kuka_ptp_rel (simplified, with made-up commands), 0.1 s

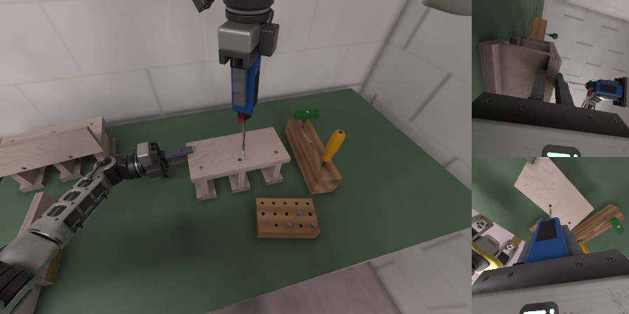R joints 106 14 -91 81 -75 95 -1, 456 -14 323, 0 0 -100, 93 -36 0, 42. L joints 18 31 -23 71 -49 64 -12, 487 135 107, 30 -95 0, 0 0 100, 18. Torso joints 466. Base. Head 0 50. Camera 117 0 535, 64 1 -77, 1 -100 0

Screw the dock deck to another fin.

R: PTP_REL {A1 -0.07, A2 -0.23, A3 -0.03, A4 -0.34, A5 -0.07, A6 -0.02, A7 -0.12}
R: GRIP(31.6)
L: GRIP(0.4)
